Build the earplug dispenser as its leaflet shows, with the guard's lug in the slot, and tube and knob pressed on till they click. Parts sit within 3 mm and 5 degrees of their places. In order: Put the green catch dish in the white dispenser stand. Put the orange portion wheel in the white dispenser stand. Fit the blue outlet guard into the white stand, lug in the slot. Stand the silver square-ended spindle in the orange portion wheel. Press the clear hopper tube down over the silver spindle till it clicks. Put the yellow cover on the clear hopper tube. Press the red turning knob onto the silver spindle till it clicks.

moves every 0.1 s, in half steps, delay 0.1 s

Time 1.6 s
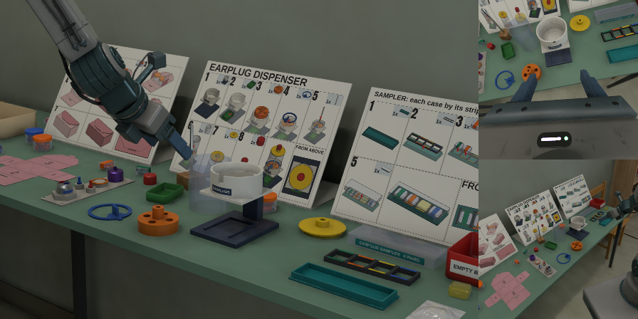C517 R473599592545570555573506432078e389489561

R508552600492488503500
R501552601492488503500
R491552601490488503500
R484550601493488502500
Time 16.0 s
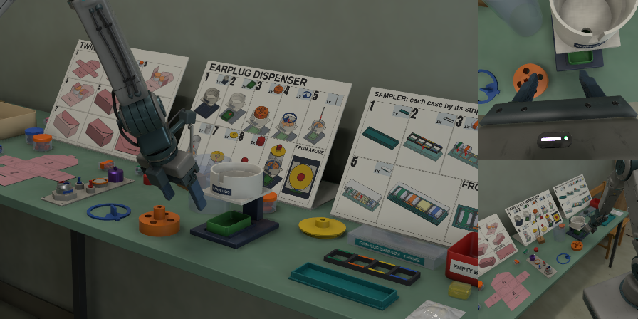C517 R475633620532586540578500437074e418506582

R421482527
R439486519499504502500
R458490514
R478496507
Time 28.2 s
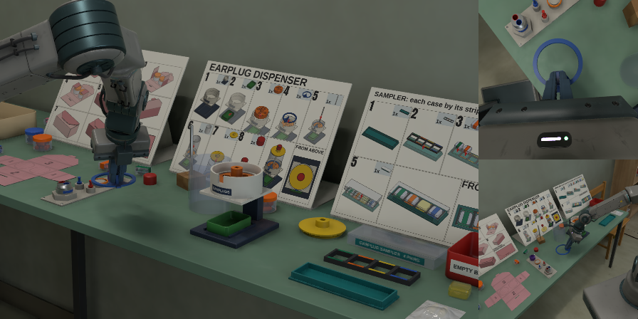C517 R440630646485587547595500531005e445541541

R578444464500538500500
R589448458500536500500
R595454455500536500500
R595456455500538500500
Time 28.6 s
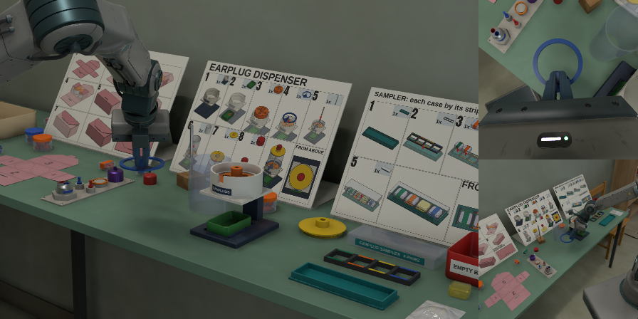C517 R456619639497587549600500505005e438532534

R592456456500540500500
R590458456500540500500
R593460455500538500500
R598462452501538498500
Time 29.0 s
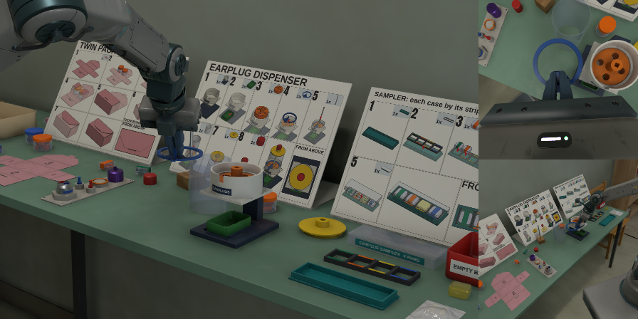C517 R474611630510587548598501478005e433527529

R592470456501538498500e484478507
R579486462500538500500e488474519
R558502471498536499500e492476525
R535516481498532499500e493476529
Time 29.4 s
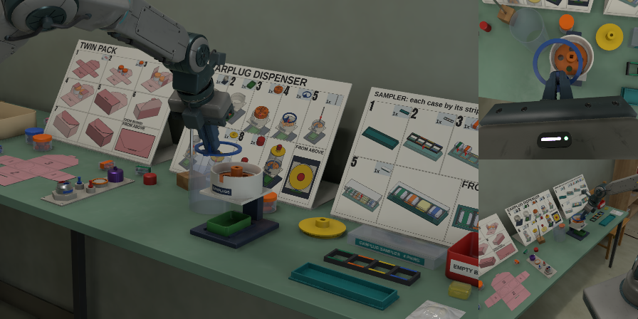C517 R492606622522587544589501454005e430523530

R517522489501524498500e493478529
R506522496500516500500e497484525
R503518499500510500500
R500514500
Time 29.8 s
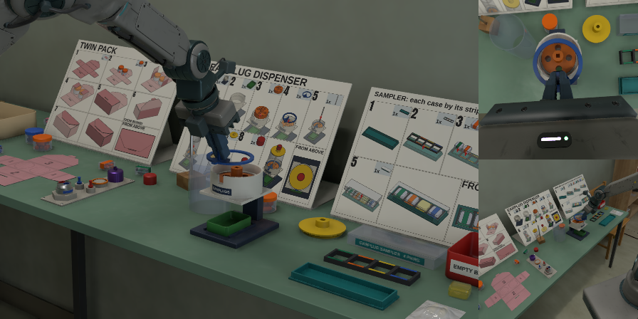C517 R495610620529587540581500441005e429519535

R500508500500502500500
hold
hold
hold
R506504511
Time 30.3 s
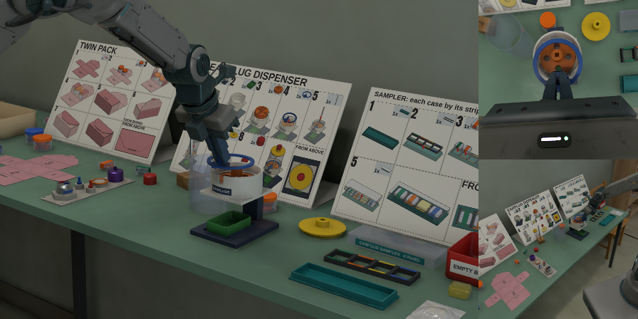C517 R495611620530587540580500440005e430519536

R515508521
R518514526
R514514518
R507514509
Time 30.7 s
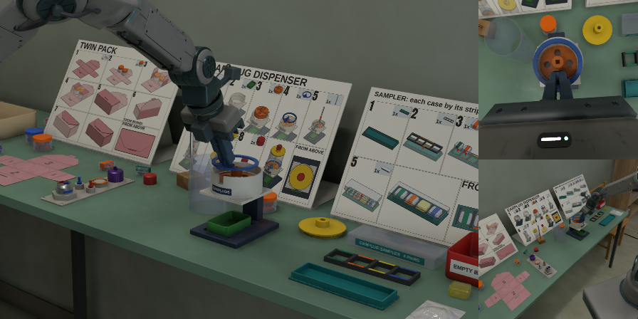C517 R498613623529587540580501440005e432521539

R503514503
R500514500
R498516499
R500518500
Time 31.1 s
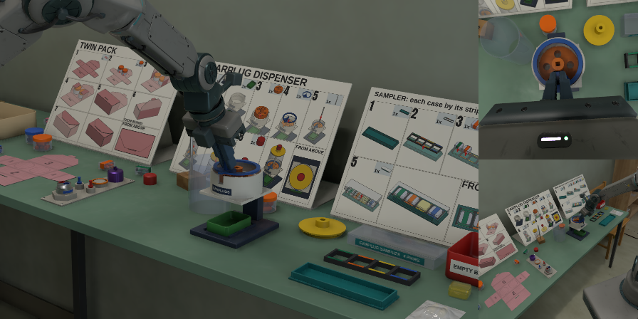C517 R499616625530587540580500440005e434523541

R500522500
R500520500
R501516498
R500510500
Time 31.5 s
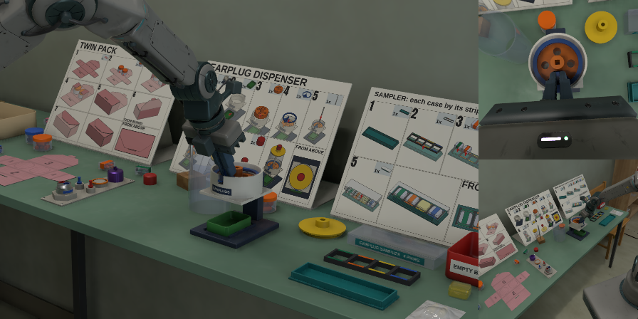C517 R499620625530587540580500440005e435524541

hold
hold
hold
R500500500500500500514
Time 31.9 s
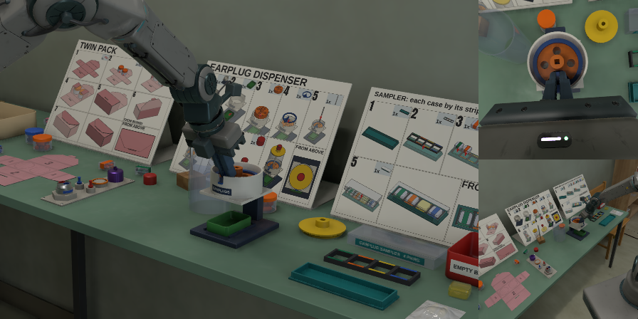C517 R499621625530587539580500440005e436524542

R500500500500500500513
hold
R500500500
R499496497
R493480491
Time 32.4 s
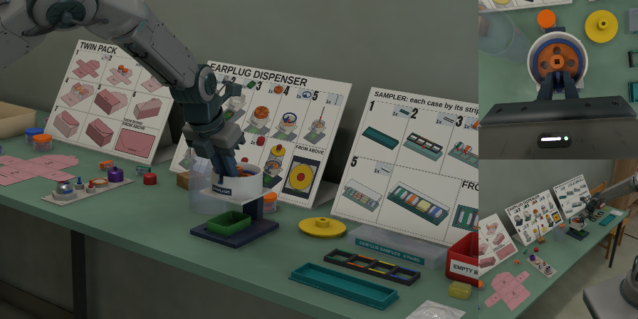C517 R499621625530587539580500440018e436524542

R485460483
R481440478
R479434481500502500500
R478448519500508500500
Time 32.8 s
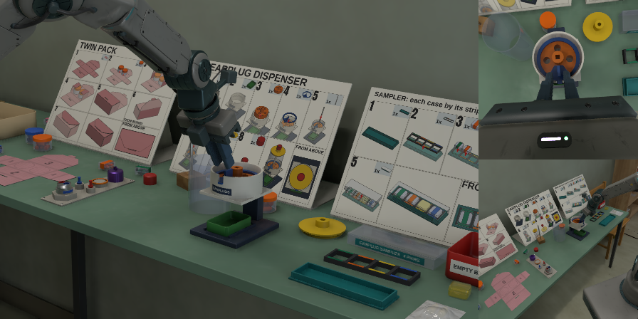C517 R496612621530587539580500439018e431520538

R473468563501514498500
R470490600501514498500
R466502609503512499500
R464508608503510499500
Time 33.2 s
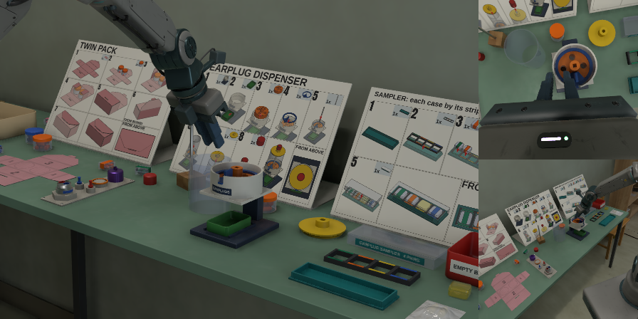C517 R490607634534586537574500433018e426512548

R465508611501510498500
R465510611501512498500
R465510611501512498500
R466510609503512499500
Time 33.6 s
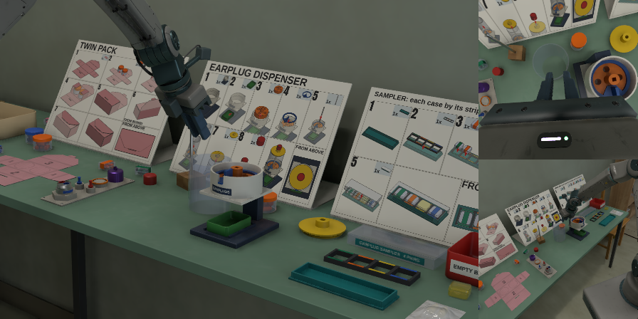C517 R483609656537586536569500428018e425510569

R464510610501512498500
R464512610501512498500
R464510608501512498500
R469510595501512498500
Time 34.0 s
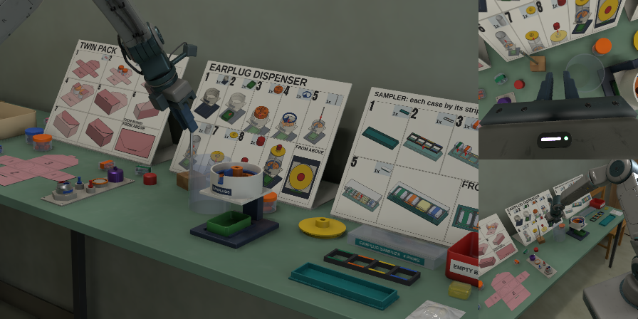C517 R476611678541585533563500422018e423513588

R474506582503510499500
R482504557501506498500
R488502536501504498500
R495502518
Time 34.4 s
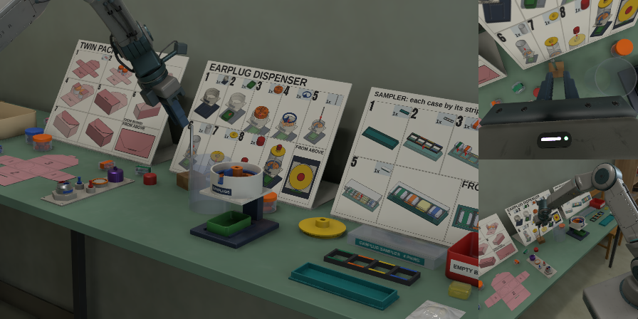C517 R471613692543585531558500419018e421519602

R496502509
R499500504
hold
hold
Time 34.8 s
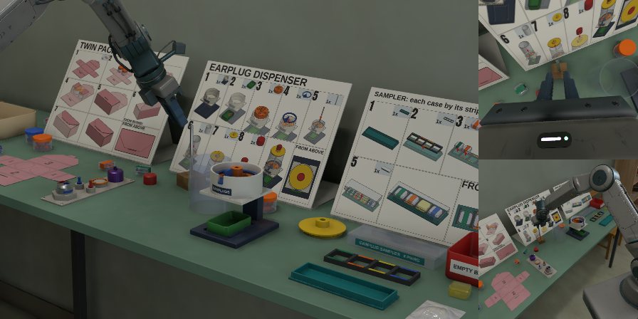C517 R470613695544584531557500418018e421520604

hold
R507516503500500500518
R514532508
R522550515
R523550518
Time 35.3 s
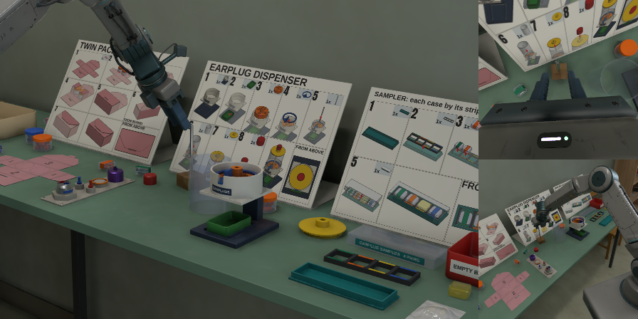C517 R472616696544584531557500418036e422522606

R523546513
R519536512
R513530510
R512524509
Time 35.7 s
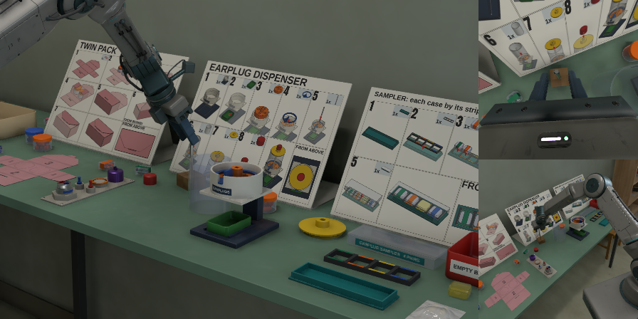C517 R476625699544584531557500418036e425529610

R509514504
R504504501
hold
hold
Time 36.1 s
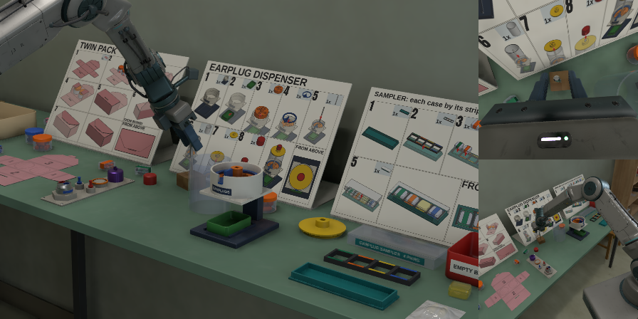C517 R478628700544584531558500418036e426532612

R500500500500500500464
hold
hold
hold
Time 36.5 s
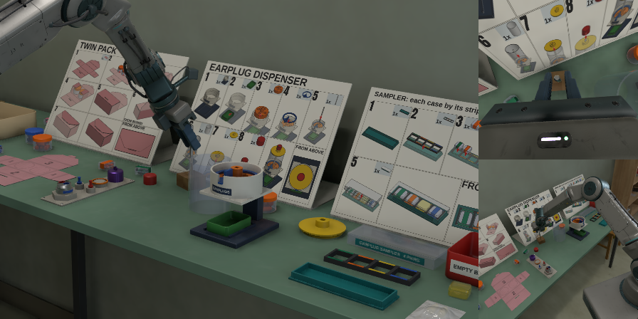C517 R478628700544584531558500418022e426532612

hold
hold
R500488500
R500468500
R501444498
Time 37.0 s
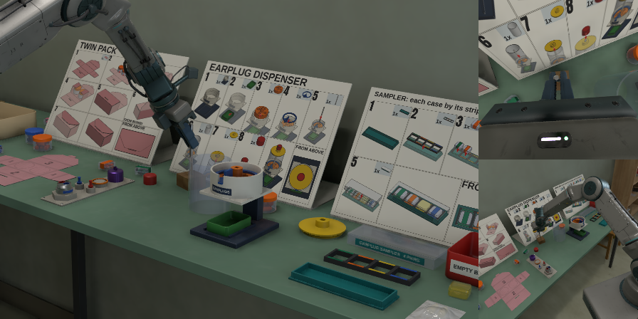C517 R478627700544584531558500418007e426532611

R501430498
R500420500
R500412500500496500500
R504410484500492500500
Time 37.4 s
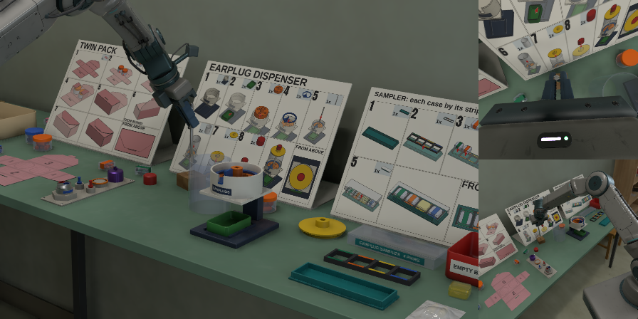C517 R478613700544584531558500418007e425527608

R515414456500490500500
R526432428500488500500
R536450409500488500500
R537468399499490502500
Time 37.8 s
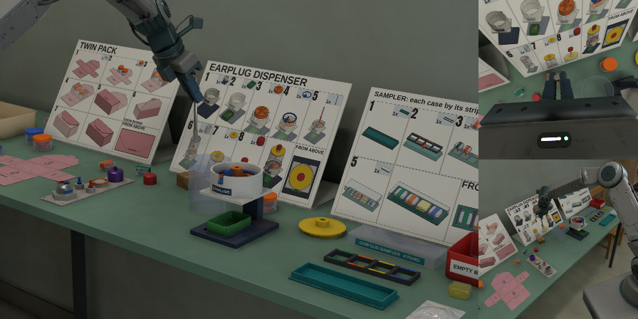C517 R481597690542584534564499423007e424518596

R539476393499492502500
R539480393500492500500
R539482393500490500500
R539480395500490500500
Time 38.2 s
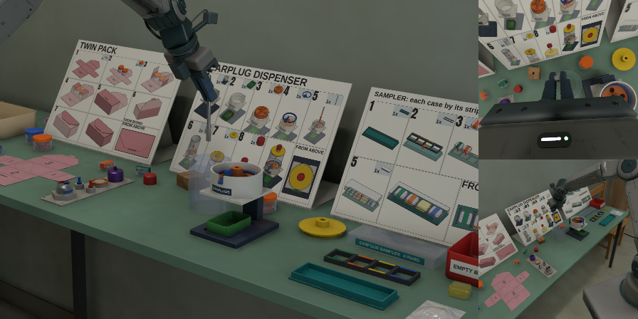C517 R489592669540584536568499427007e426512578

R539480393499490502500
R539480393499490502500
R539484393500492500500
R537488400500492500500
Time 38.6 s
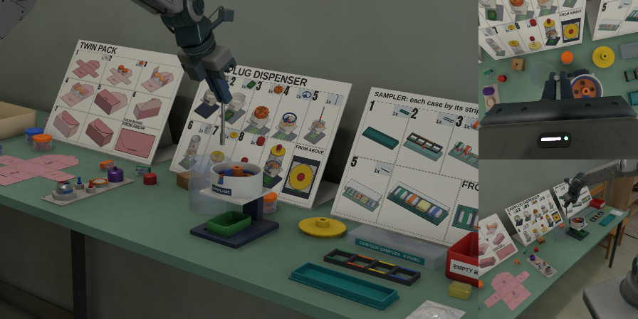C517 R497588648537584539573500432007e427511560

R532496412500492500500
R525504435500492500500
R515514461500494500500
R506514485500496500500
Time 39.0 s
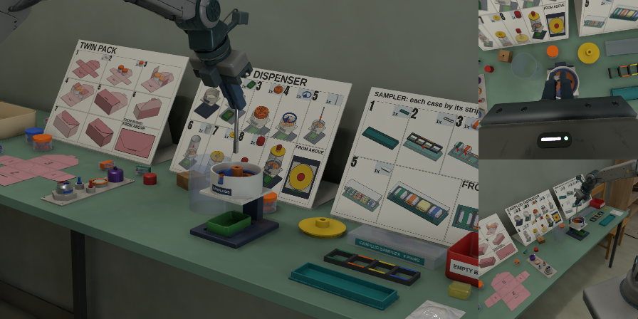C517 R503588632535584541577500436007e427514545

R501514496
R501508498
hold
hold
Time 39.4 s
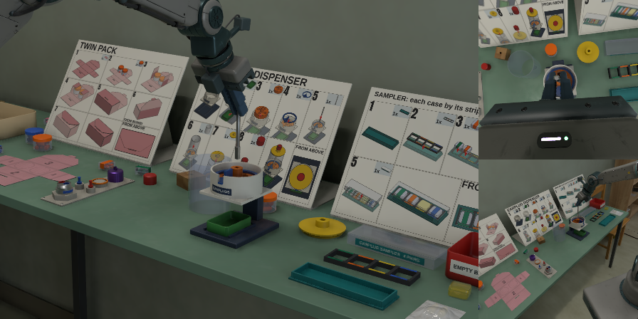C517 R504590631534584541577500437007e428515543

hold
R500506500500498500500
R500510500
R500516500
R500516500
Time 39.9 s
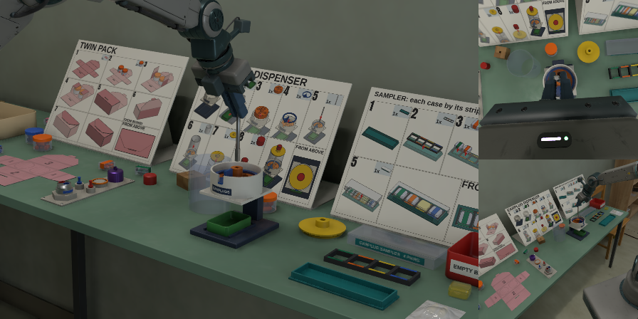C517 R504591631534584542578500437007e429516543

R497516501
R500516500
R500516500
R501518498
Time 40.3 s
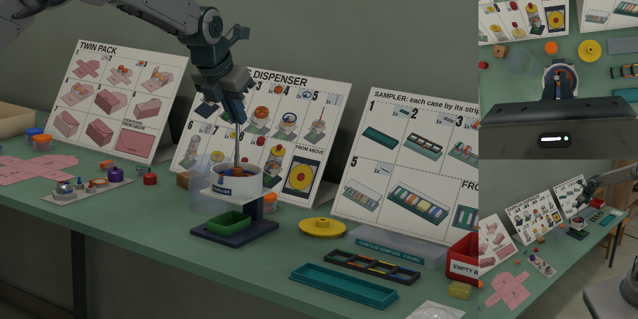C517 R503595631534584542578500437007e430517543

R500520500
R500522500
R500522500
R500518500
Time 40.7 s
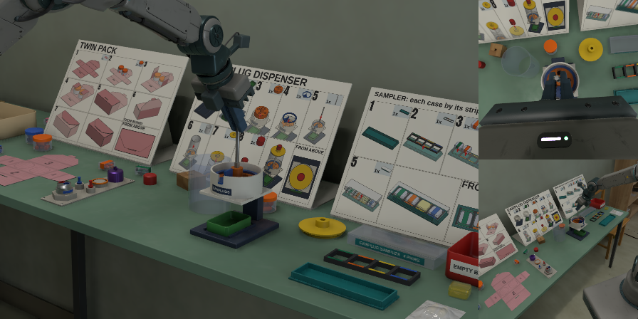C517 R504599631534584542578500437007e431518543

R498510499
hold
hold
R500502500
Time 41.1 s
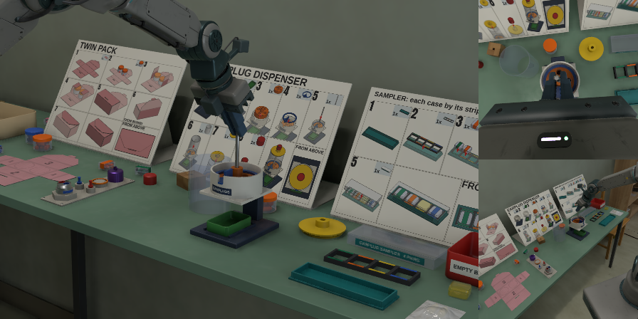C517 R503601631534584542578500437007e431518544

hold
R500502500499500502540
R500502500499500502540
R500500500500500500540
R500500500500500500540
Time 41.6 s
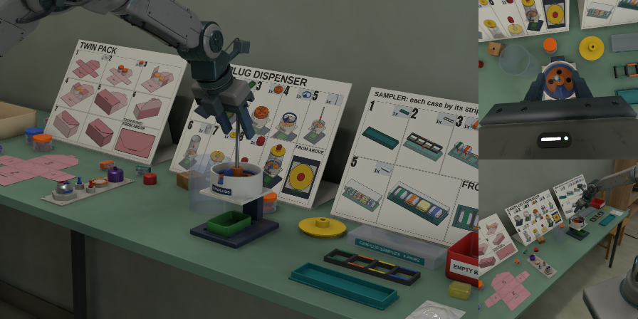C517 R503601631534584542578500437047e431519544

R500500500500500500540
R502500501500500500523
hold
hold
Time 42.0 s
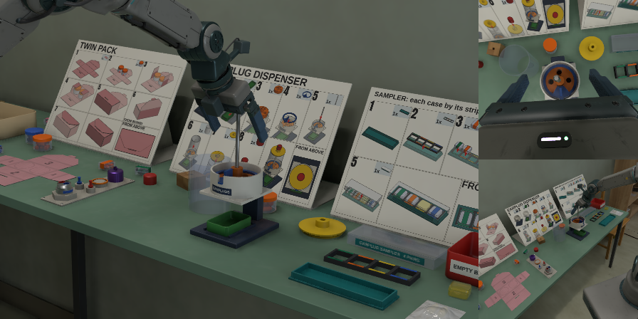C517 R504601631534584542578500437110e432519544

R495490496
R488474487
R478456479
R472448474
R456462487500502500500
